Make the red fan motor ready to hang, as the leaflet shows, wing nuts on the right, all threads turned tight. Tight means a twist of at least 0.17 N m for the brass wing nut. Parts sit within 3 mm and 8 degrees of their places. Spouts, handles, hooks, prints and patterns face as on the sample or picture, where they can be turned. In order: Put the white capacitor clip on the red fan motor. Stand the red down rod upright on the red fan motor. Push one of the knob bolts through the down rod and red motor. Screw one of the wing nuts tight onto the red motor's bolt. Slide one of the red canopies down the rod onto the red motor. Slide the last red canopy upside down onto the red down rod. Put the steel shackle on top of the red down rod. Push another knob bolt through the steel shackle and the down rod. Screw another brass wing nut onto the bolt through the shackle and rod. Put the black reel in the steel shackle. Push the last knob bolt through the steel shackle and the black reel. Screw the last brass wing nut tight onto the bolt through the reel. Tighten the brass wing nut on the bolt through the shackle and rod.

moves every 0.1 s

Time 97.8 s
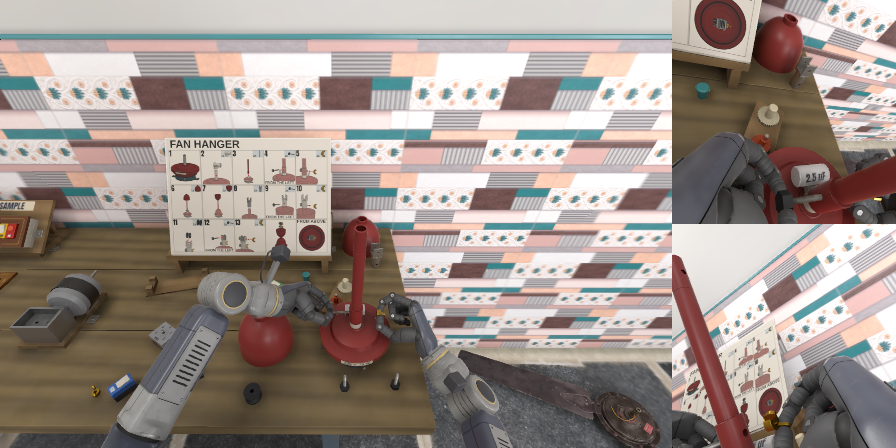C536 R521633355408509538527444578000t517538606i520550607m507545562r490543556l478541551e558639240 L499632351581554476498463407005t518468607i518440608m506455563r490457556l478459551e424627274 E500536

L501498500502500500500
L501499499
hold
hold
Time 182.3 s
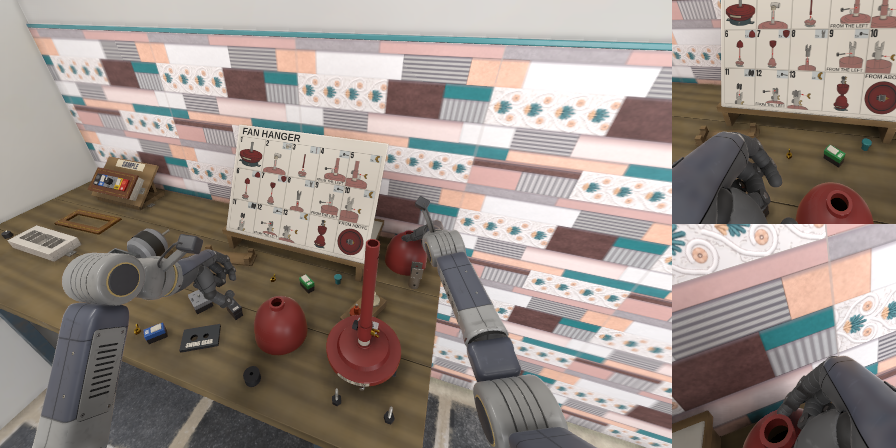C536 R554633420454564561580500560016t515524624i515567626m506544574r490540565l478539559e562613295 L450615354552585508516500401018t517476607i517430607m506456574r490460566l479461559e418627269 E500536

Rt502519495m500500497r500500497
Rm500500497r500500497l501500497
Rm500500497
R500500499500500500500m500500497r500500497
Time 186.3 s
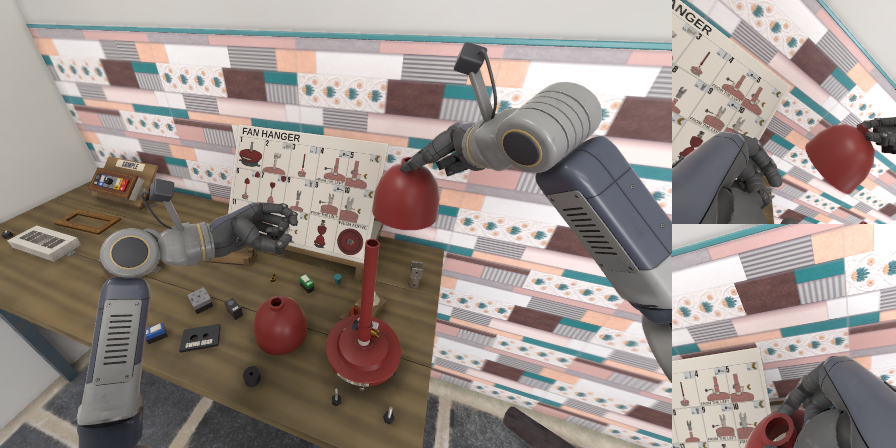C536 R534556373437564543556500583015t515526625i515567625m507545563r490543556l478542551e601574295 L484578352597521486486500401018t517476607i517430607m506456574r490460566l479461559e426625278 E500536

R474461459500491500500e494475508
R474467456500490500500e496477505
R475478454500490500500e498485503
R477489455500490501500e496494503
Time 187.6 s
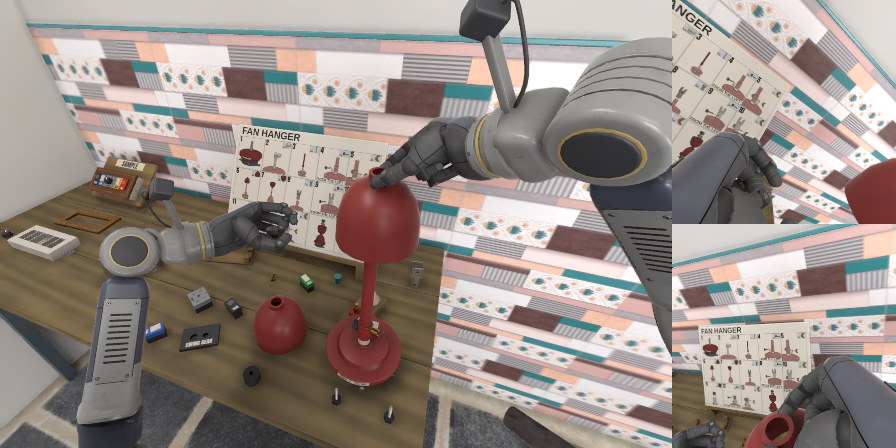C536 R516545341428564527535500594015t515526625i515567625m507545563r490543556l478542551e599566298 L484577352597521487486500401018t517476607i517430607m506456574r490460566l479461559e426625278 E500536

R501510499501500503500
R501517499502500504500
R501522499503500505500
R501523499503500505500
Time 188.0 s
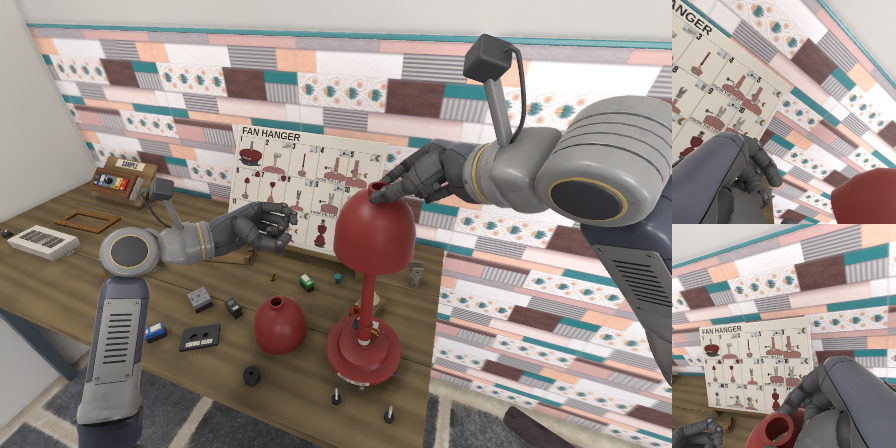C536 R516550341426561528535500594015t515526625i515567625m507545563r490543556l478542551e601576295 L484577352597521487486500401018t517476607i517430607m506456574r490460566l479461559e426625278 E500536

R501524498502500505500
R501524498502500506500e504534482
R500523498503500506500
R500523498503500505500t501517495i503482495
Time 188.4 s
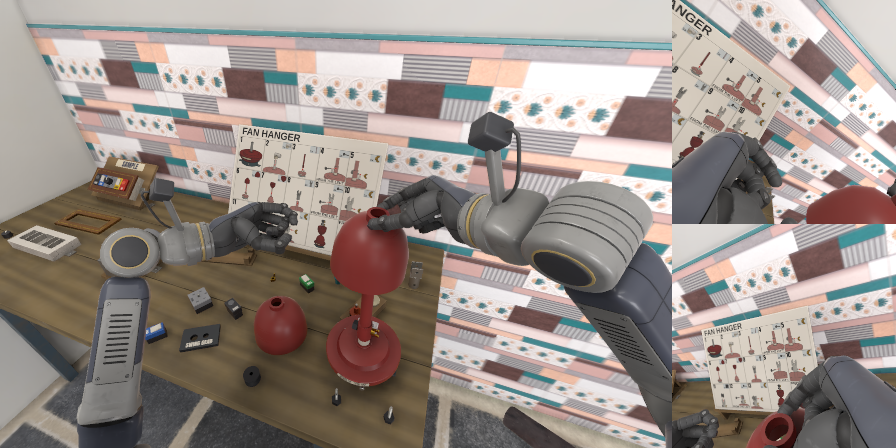C536 R516563341420552530535499594015t515526625i515567625m507545563r490543556l478542551e602592288 L484578352597521487486500401018t517476607i517430607m506456574r490460566l479461559e426625278 E500536

R500523499502500505500
R500519499502500504500
R501513499502500503500
R500508498
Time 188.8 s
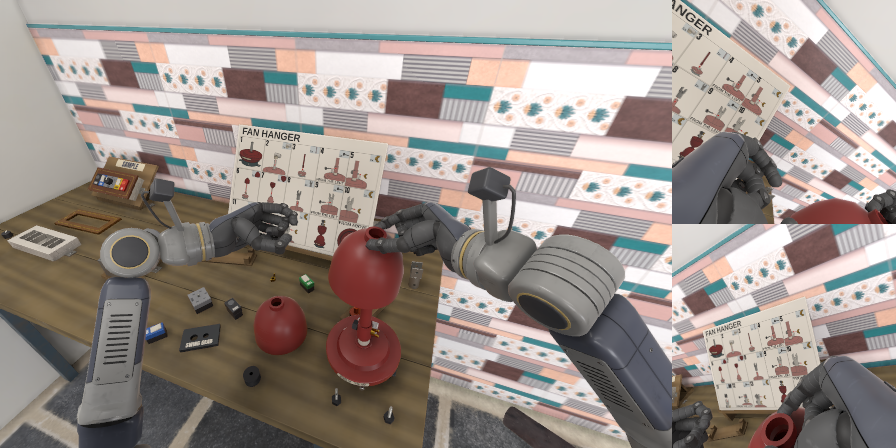C536 R516571341417545532535498594015t515526624i515567625m507545563r490543556l478542551e600605279 L484578352597521487486500401018t517476607i517430607m506456574r490460566l479461559e426625278 E500536

R500505498
R500502499
R499501500
hold
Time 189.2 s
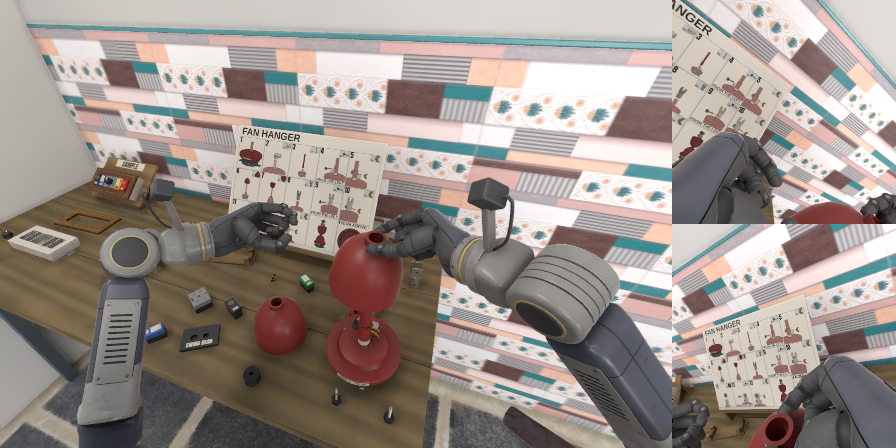C536 R516573341417545532535498594015t514526624i515567625m507545563r490543556l478542551e600607278 L484578352597521487486500401018t517476607i517430607m506456574r490460566l479461559e426625278 E500536

R498500499499500499500
R498500499498500496500
R498500500498500494500e504484510
R498499500498500492500
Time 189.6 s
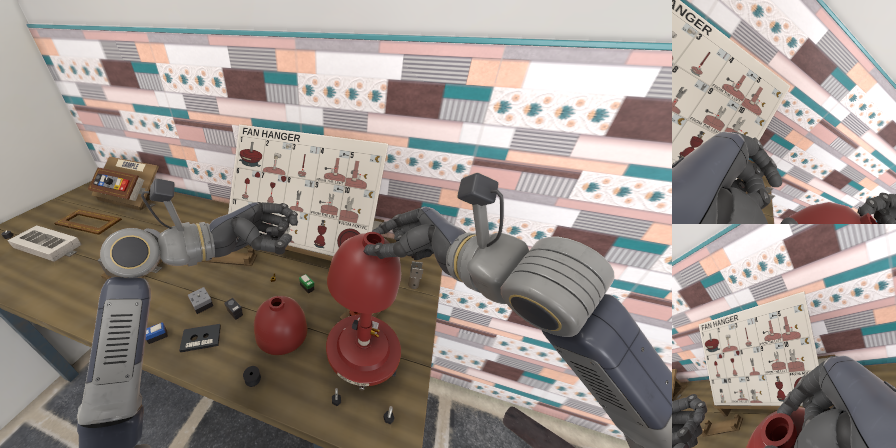C536 R516573341419550531535498594015t515526624i515567625m507545563r490543556l478542551e601603281 L484578352597521487486500401018t517476607i517430607m506456574r490460566l479461559e426625278 E500536

R498499499497500491500
R499500499496500491500
R500501499497500492500
hold
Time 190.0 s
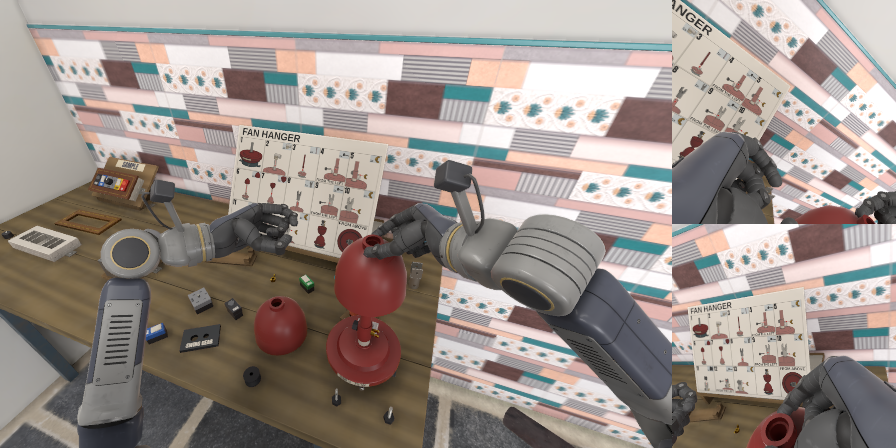C536 R515574341426561528535498594015t514526624i515567625m507545563r490543556l478542551e601595287 L484578352597521487486500401018t517476607i517430607m506456574r490460566l479461559e426625278 E500536

hold
hold
hold
hold
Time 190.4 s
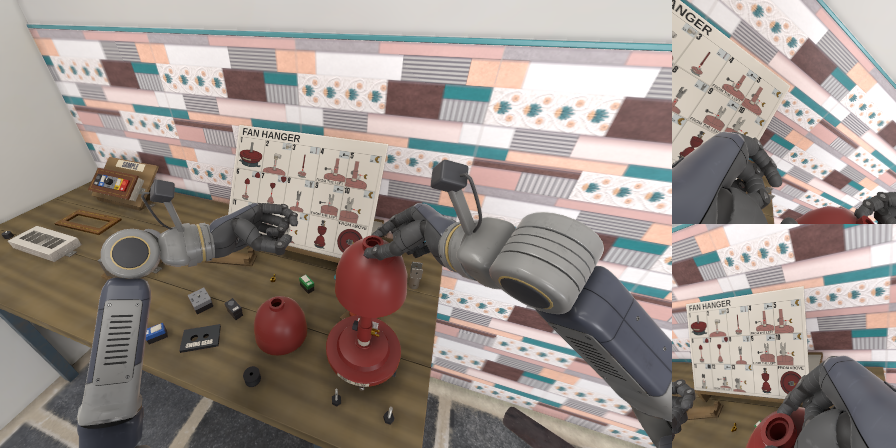C536 R515575341427562528534498594015t514526624i515567625m507545563r490543556l478542551e601595287 L484578352597521487486500401018t517476607i517430607m506456574r490460566l479461559e426625278 E500536

hold
R500501499
R500505499
R500514499
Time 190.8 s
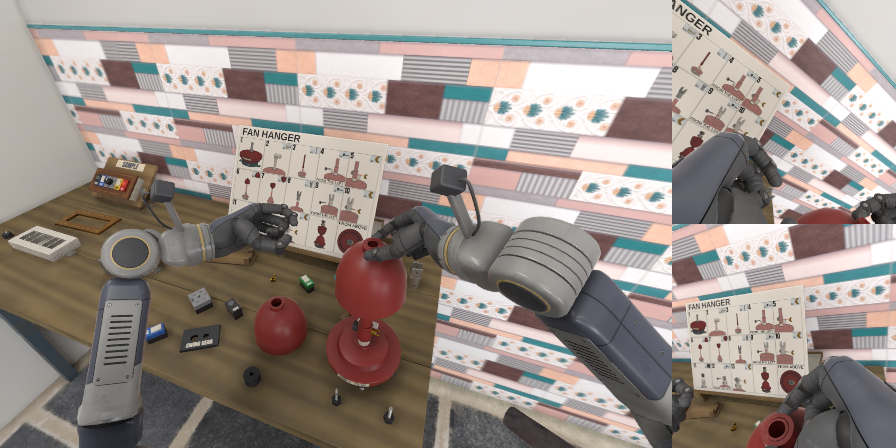C536 R515577341427562528534498594015t515526624i515567625m507545563r490543556l478542551e601596286 L484578352597521487486500401018t517476607i517430607m506456574r490460566l479461559e426625278 E500536

R500523498500500501500e501520485
R500530498e501524479
R500533499
R500534499
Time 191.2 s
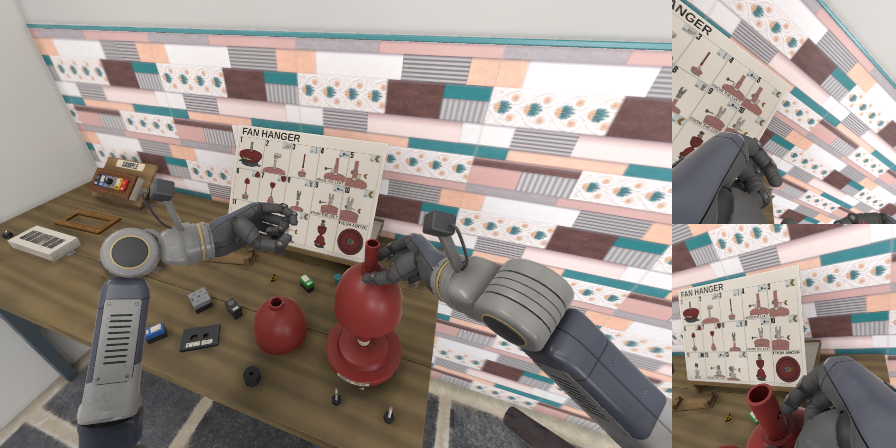C536 R515590341426562528534499594015t514526624i515567625m507545563r490543556l478542551e601606278 L484578352597521487486500401018t517476607i517430607m506456574r490460566l479461559e426625278 E500536

R500534498
R500534498e495523473
R500534499t503517496e495519473
R500534499e493519472
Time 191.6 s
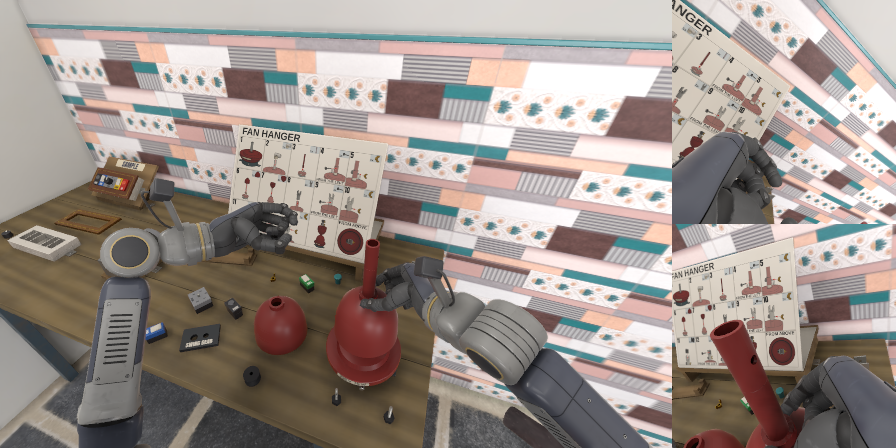C536 R515606341426562528534499594015t515526624i515567625m507545563r490543556l478542551e598617265 L484578352597521487486500401018t517476607i517430607m506456574r490460566l479461559e426625278 E500536

R500533499e492517473
R500528499
R500522499
R500513498
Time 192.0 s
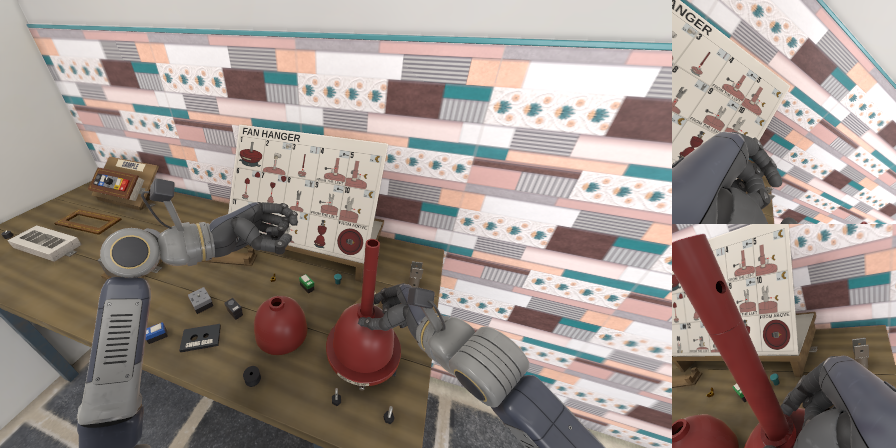C536 R515617341426562528535498594015t515525625i515567625m507545563r490543556l478542551e595623255 L484578352597521487486500401018t517476607i517430607m506456574r490460566l479461559e426625278 E500536

R500506499
R500502499
hold
hold
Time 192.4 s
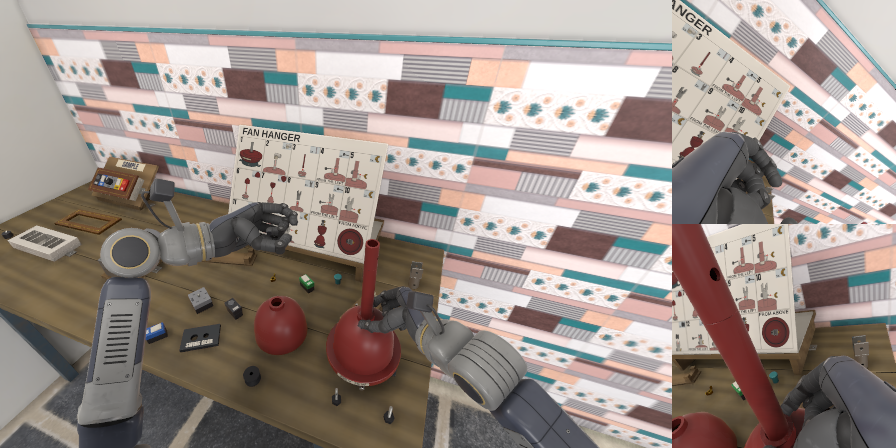C536 R515618341426562528535498594015t516525625i515567625m507545563r490543556l478542551e594624253 L484578352597521487486500401018t517476607i517430607m506456574r490460566l479461559e426625279 E500536

hold
hold
hold
hold
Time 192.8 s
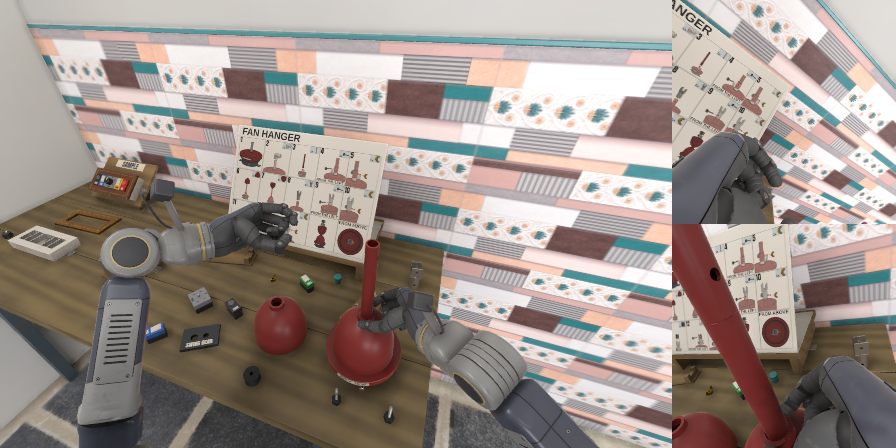C536 R515618341426562528535498594015t516525625i515567625m507545563r490543556l478542551e594624253 L484578352597521487486500401018t517476607i517430607m506456574r490460566l479461559e426625279 E500536

hold
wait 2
R500501499
hold
hold
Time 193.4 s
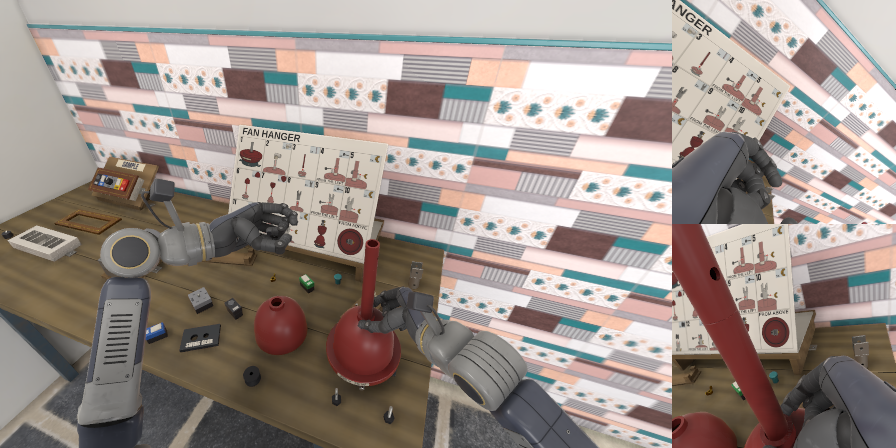C536 R515618341426562528535498594015t516525625i515567625m507545563r490543556l478542551e594624253 L484578352597521487486500401018t517476607i517430607m506456574r490460566l479461559e426625279 E500536

R500502499
hold
R500503500
hold
hold
